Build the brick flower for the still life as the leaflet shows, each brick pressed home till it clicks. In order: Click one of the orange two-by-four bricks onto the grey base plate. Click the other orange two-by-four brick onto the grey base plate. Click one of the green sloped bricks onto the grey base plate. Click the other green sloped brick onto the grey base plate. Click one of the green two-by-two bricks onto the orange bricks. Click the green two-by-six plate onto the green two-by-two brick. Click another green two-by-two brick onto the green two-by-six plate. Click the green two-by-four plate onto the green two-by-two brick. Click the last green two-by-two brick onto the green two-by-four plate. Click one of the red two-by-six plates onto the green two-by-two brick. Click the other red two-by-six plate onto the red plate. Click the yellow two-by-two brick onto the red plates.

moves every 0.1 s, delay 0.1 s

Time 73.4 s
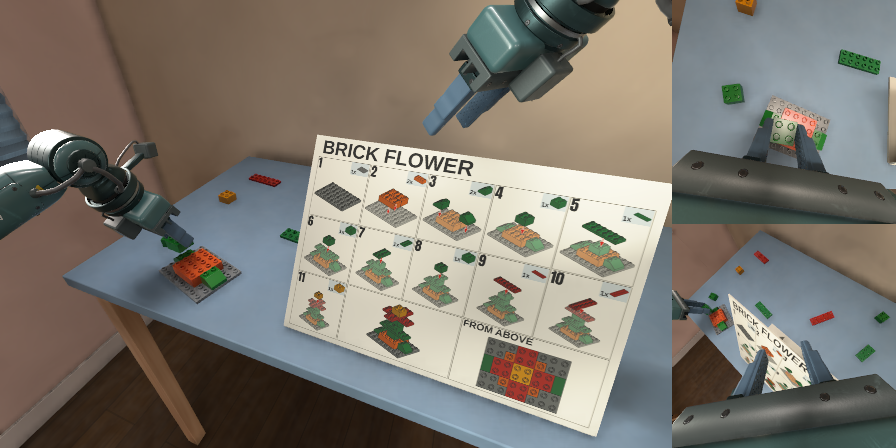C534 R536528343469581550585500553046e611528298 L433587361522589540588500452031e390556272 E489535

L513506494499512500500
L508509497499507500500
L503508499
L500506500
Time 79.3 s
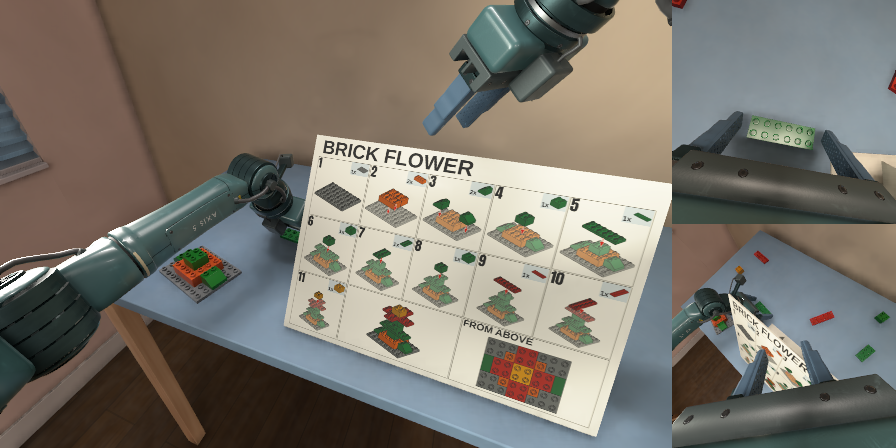C534 R536528343469581550585500553046e611527298 L484601385526584548588500453110e432559294 E489535

hold
hold
L500500500500500500460
L500500500500500500460
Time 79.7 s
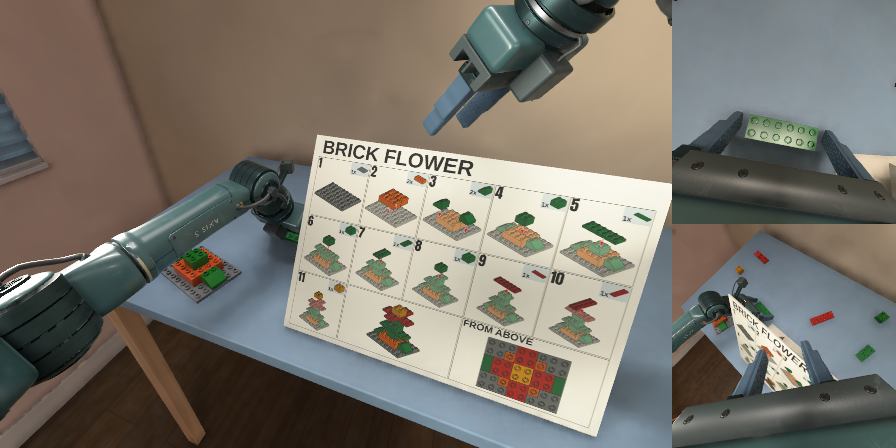C534 R536528343469581550585500553046e611528298 L484603385526584548588500453110e432560294 E489535

L500500500500500500460
L500500500500500500460
L500500500500500500490
L500500500500500500490
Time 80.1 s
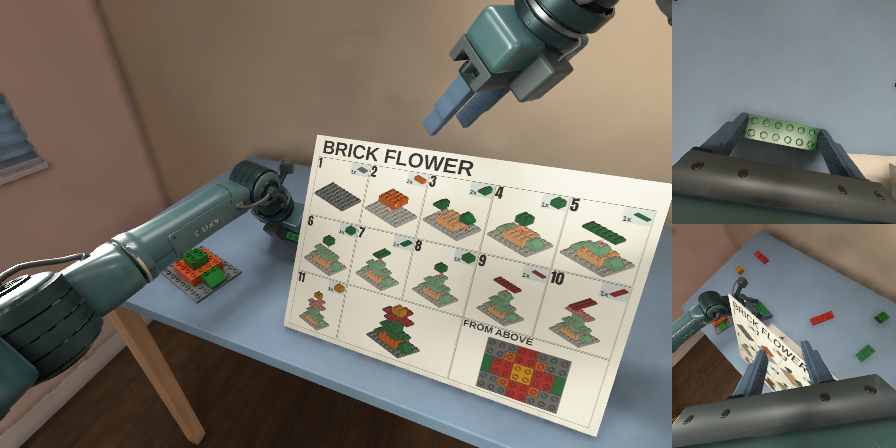C534 R536528343469581550585500553046e611528298 L484603385526584548588500453095e432560294 E489535

L500500500500500500490
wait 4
L500491500
L499482499
L490474494500501500500
L478471488500502500500
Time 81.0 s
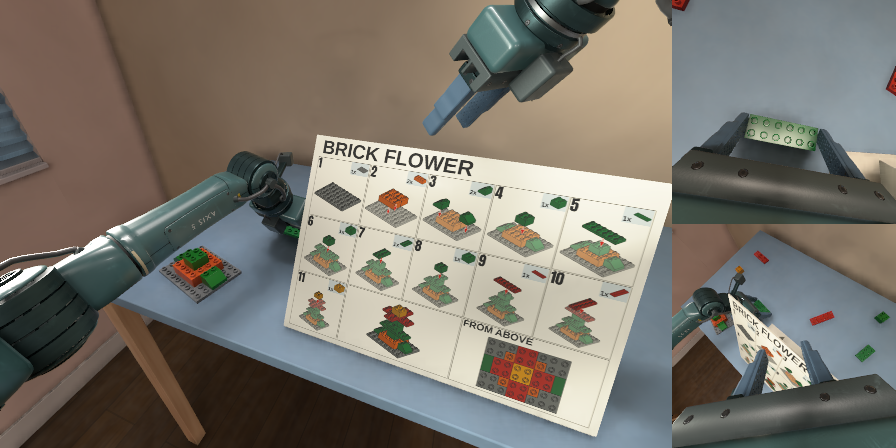C534 R536528343469581550585500553046e611527298 L484598384526584548588500453095e431559294 E489535

L466478482499503499500
L459487477499504499500
L455492475499505500500
L455492475500505500500e459506477
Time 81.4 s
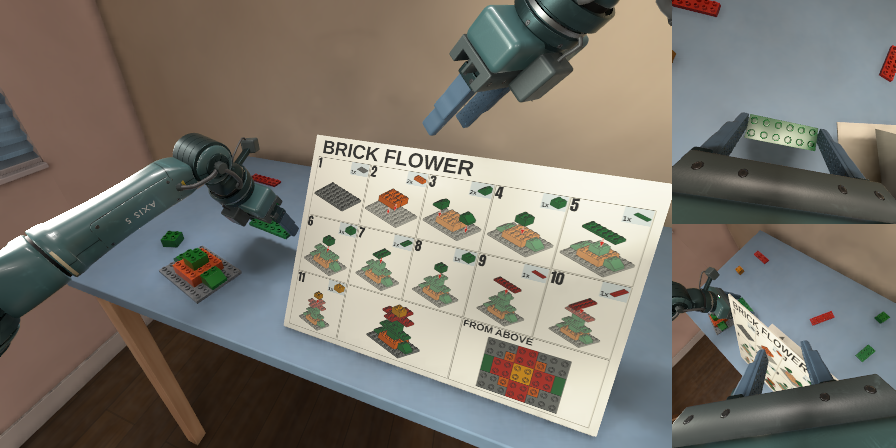C534 R536528343469581550585500553046e611528298 L466589375529584547585500448095e410557287 E489535

L455492475500505500500
L455492475499505500500
L456494475499505500500
L460496477499504500500
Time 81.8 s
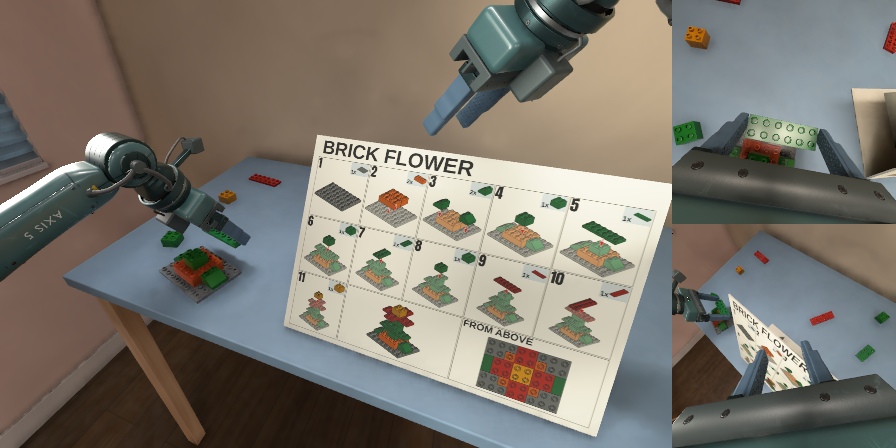C534 R536528343469581550585500553046e611528298 L449585365532584545582500442095e398559279 E489535

L471503484499503500500
L484508492
L494509497
L498507499
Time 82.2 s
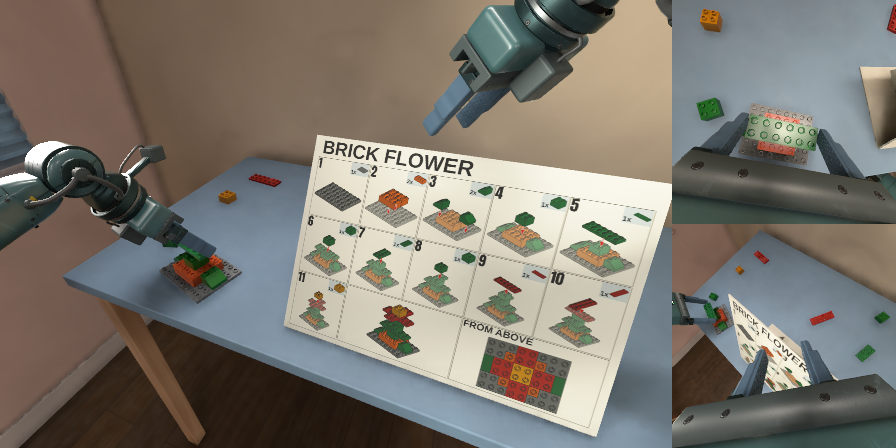C534 R536528343469581550585500553046e611528298 L438587359533584543580499440095e389559270 E489535

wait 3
L500500500
hold
hold
L501504501501500500500
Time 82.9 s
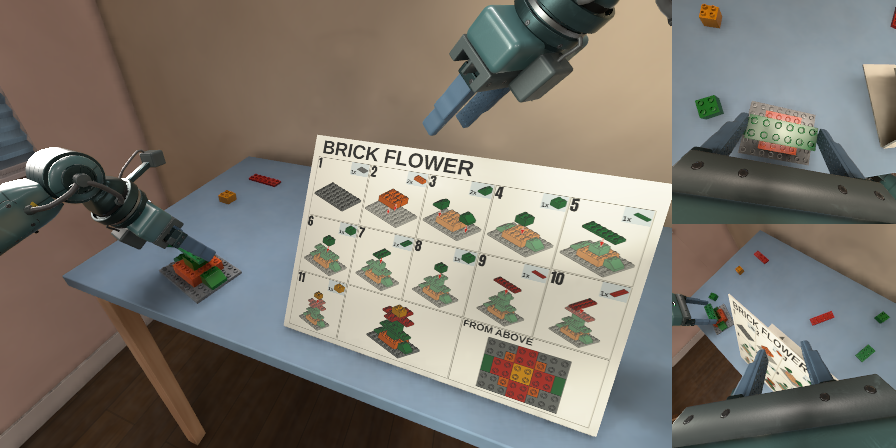C534 R536528343469581550585500553046e611528298 L438588359533584543580499440095e389560269 E489535

L501507501501500501500
L501506500
L501504500
L500503500
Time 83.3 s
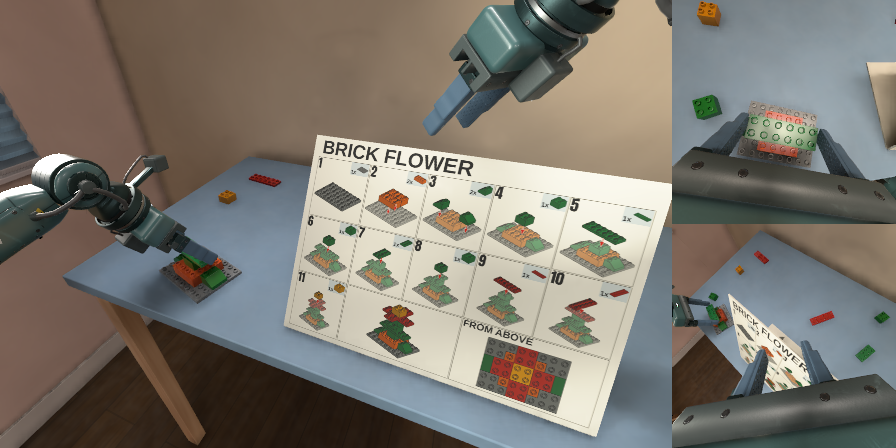C534 R536528343469581550585500553046e611528298 L438590359532584544580501440095e389561269 E489535

L500503500
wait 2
L500501500
L500499500
hold
L499499499
L499501499
L500502500
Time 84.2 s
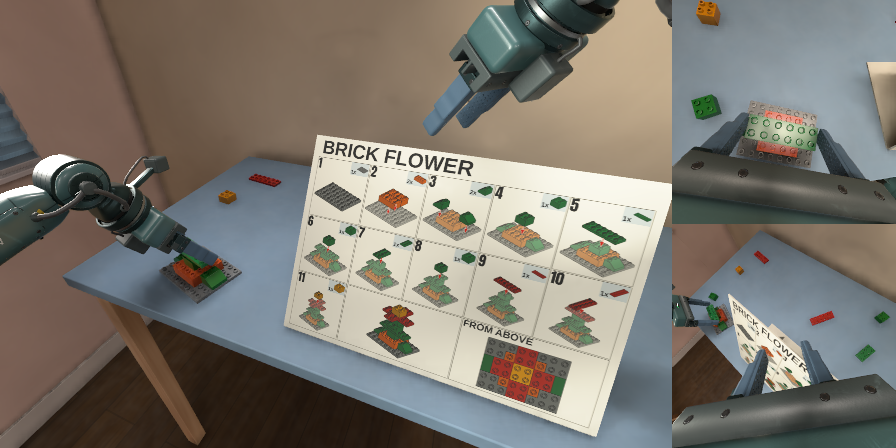C534 R536528343469581550585500553046e611528298 L438590359532584544580501440095e389561269 E489535

hold
L500502500
hold
hold
L500507500
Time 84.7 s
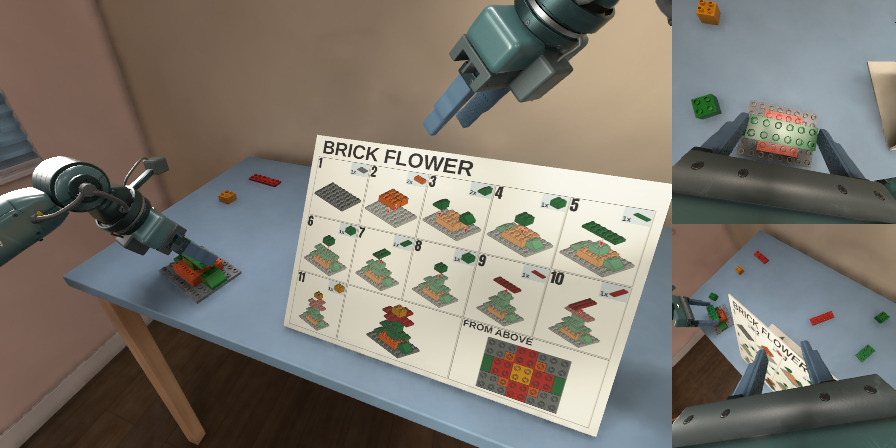C534 R536528343469581550585500553046e611528298 L438591359533584544580501440095e389561269 E489535

L500512499499500501500
L499516499
L499519498498500501500
L499520498
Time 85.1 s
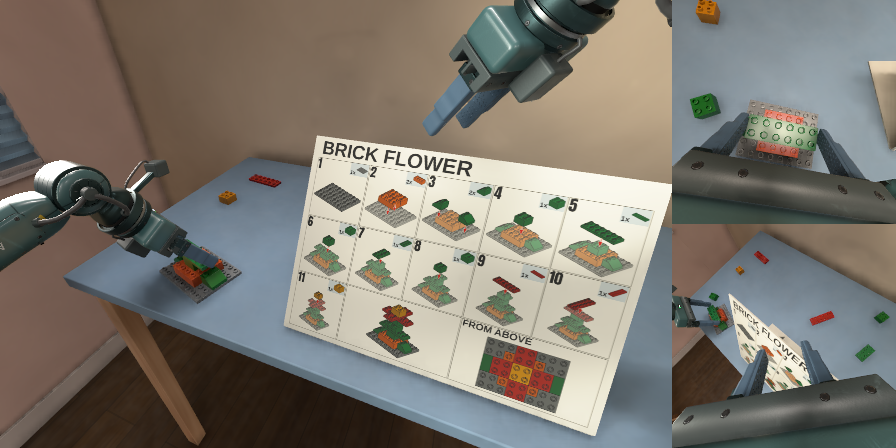C534 R536528343469581550585500553046e611528299 L438592360533583545580501440095e389562269 E489535

hold
hold
L499511499
L500503499498500501500
L500502499
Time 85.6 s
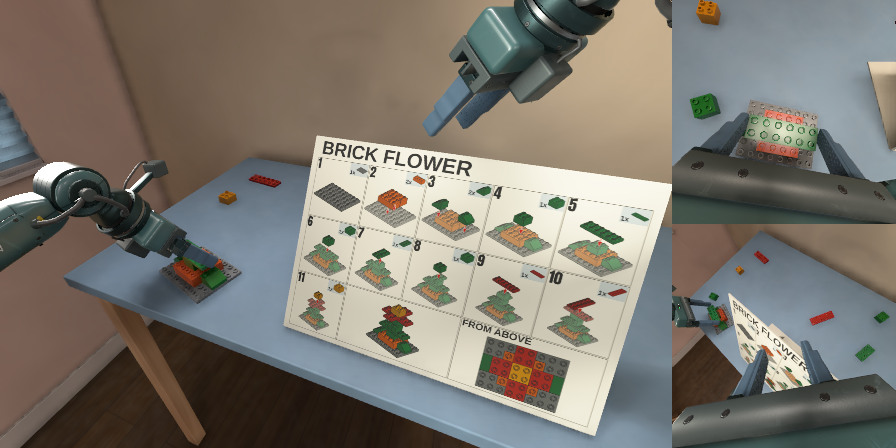C534 R536528343469581550585500553046e611528298 L438592359533583544580501440095e388562269 E489535

L500501500499500500515
hold
hold
L500500500
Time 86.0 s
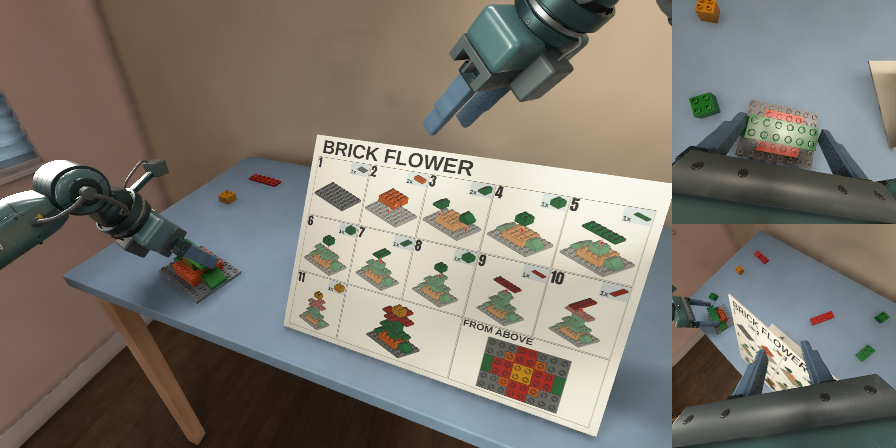C534 R536528343469581550585500553046e611527298 L438592359533584544580500440104e389562269 E489535

hold
hold
L500490500
L499480501500500501460
L492476508499495501460
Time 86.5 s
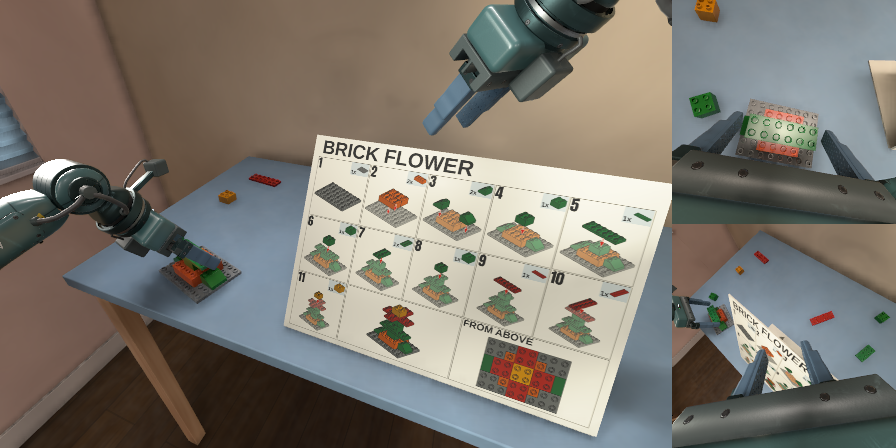C534 R536528343469581550585500553046e611527298 L438591359533584544580500440110e389561269 E489535

L484479516498489501460
L477491522498485501460
L474503525497482502465
L472509527497481501500
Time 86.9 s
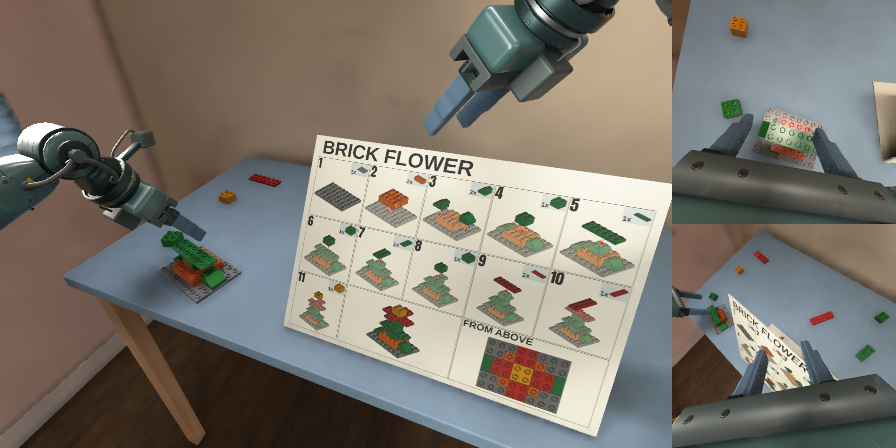C534 R536528343469581550585500553046e611527298 L432583365525585546587500451079e391556273 E489535

L472509527497481501500
L472510526497481501500
L474512525497482501500
L482514518498487501500
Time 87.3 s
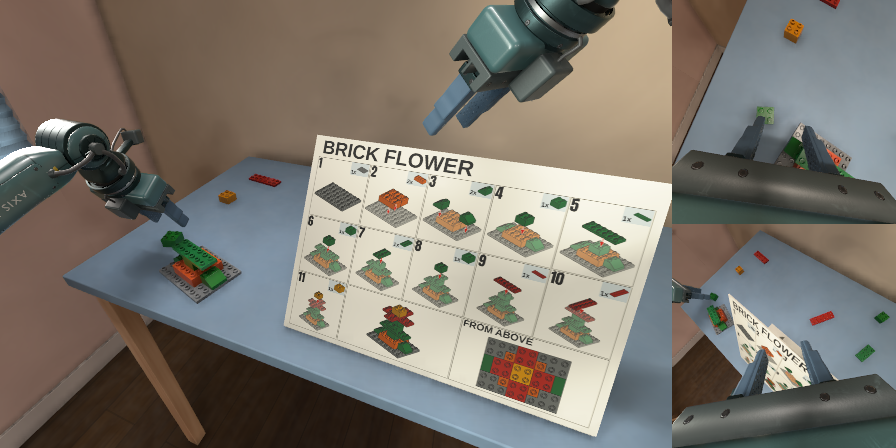C534 R536528343469581550585500553046e611527298 L420587376511588546598500478053e397554280 E489535

L490515510499493501500
L495512504
L499508501
L500504500
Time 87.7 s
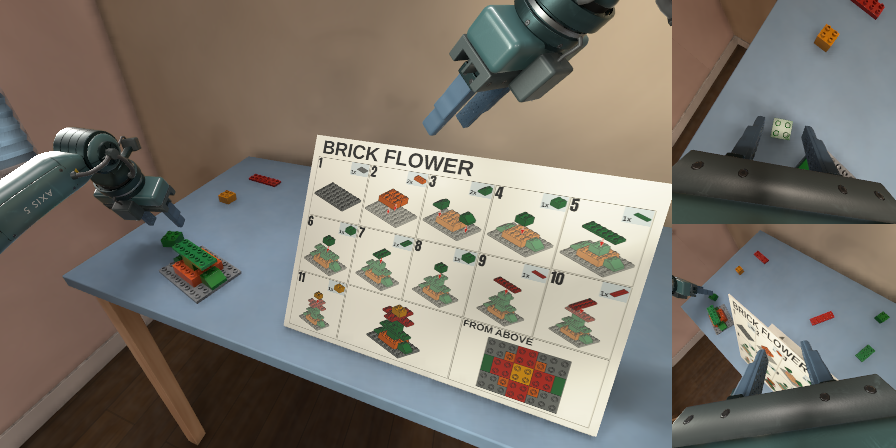C534 R536528343469581550585500553046e611527298 L414593382504589545600500491053e402553283 E489535

hold
hold
L500505500500499500493
L500510500
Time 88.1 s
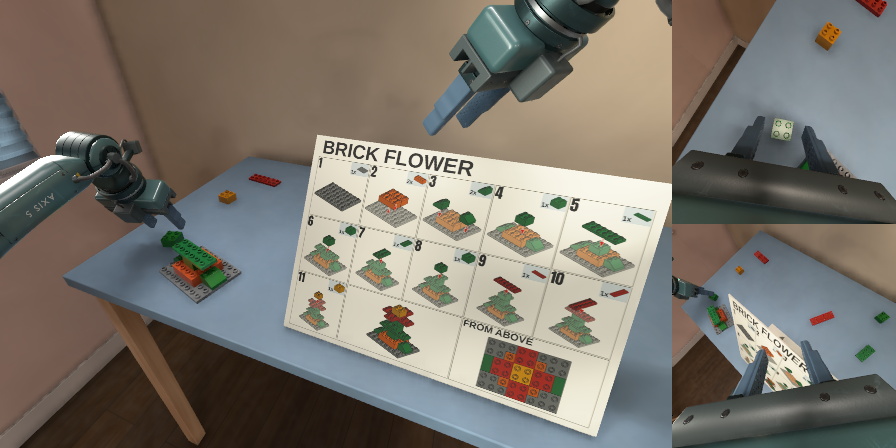C534 R536528343469581550585500553046e611528298 L414594382504589545600500491053e402554283 E489535

L501514500
L501515500
L501513500
L501511500
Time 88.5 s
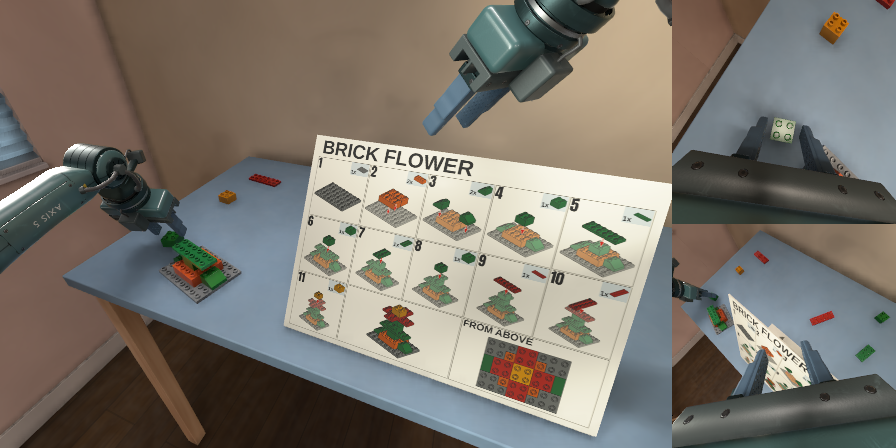C534 R536528343469581550585500553046e611528298 L414599382504589545600500492046e402556283 E489535

L500507500
hold
hold
L500499500501500500460
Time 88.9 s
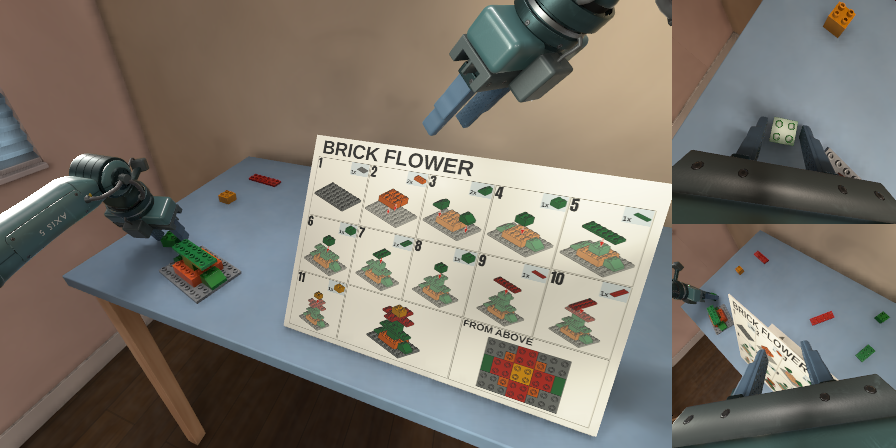C534 R536528343469581550585500553046e611528298 L414602382504589545600500492046e403558283 E489535

L500499500501500500460
L500500500500500500460
L500501500500500500467
hold
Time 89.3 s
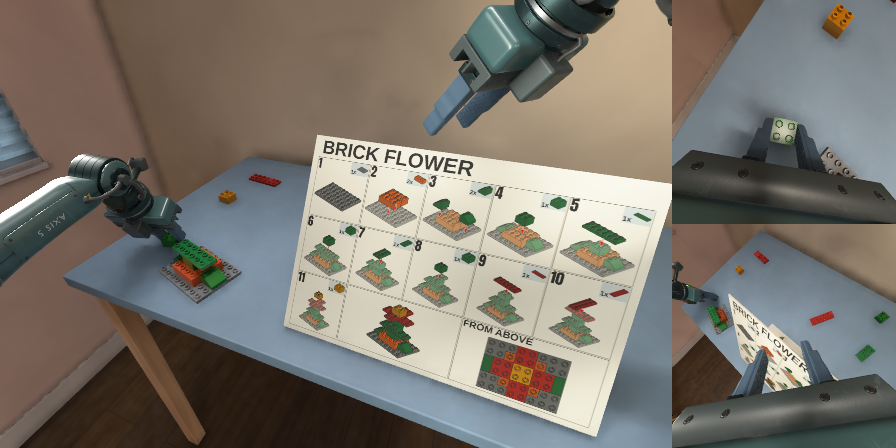C534 R536528343469581550585500553046e611528298 L415602382504589546600500492031e402558282 E489535

hold
hold
hold
L500493500
L500484500
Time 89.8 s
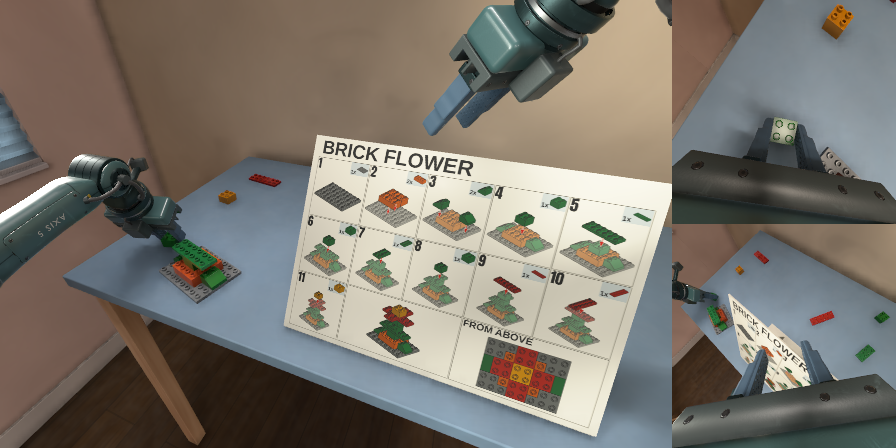C534 R536528343469581550585500553046e611528298 L415602382504589546600500492031e402558282 E489535

L503470498500501500500
L506462494500504500500
L514465486500510500500
L521476479499515500500
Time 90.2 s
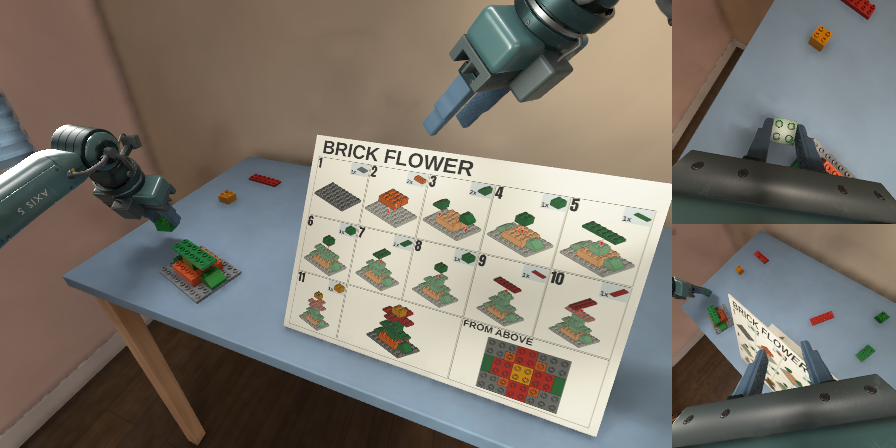C534 R536528343469581550585500553046e611528298 L416588380505589546599501487031e401553282 E489535

L523486476499517500500
L524492476500517500500
L525496476500517500500
L525496476500517500500
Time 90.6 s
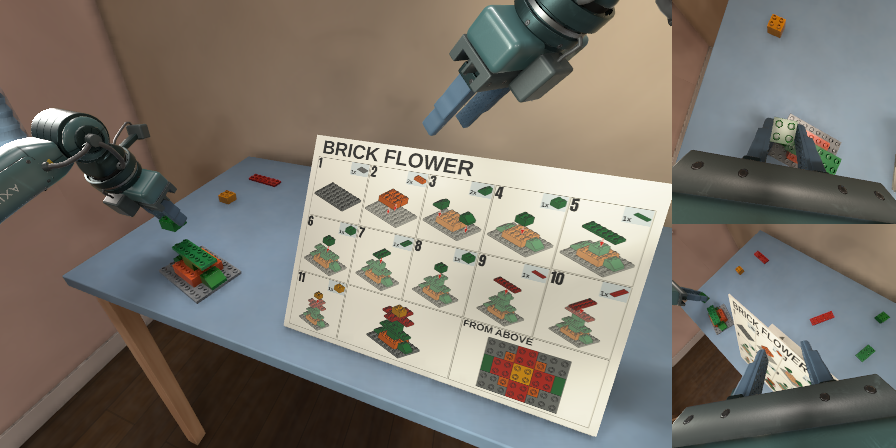C534 R536528343469581550585500553046e611528298 L427582370516589543593501463031e395552278 E489535

L523498476500517500500
L521500478500515500500
L515505484499511500500
L509509492499506500500
